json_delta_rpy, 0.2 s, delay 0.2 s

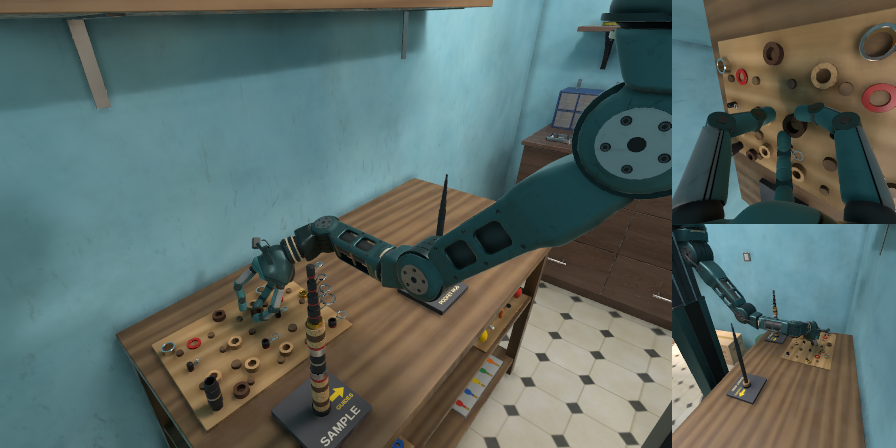R 651 66 59, 27 49 -83, -59 -60 -54, 28, tips 0 -20 151, 20 12 151, -21 12 152. Base. Camera 110 446 625, 53 -69 -49, -80 -60 -3

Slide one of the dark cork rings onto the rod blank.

{"arm": {"position": {"x": -11.6, "y": -14.8, "z": 22.5}, "rotation": {"roll": 0.0, "pitch": 0.0, "yaw": -0.7}, "grip": 0.09}}
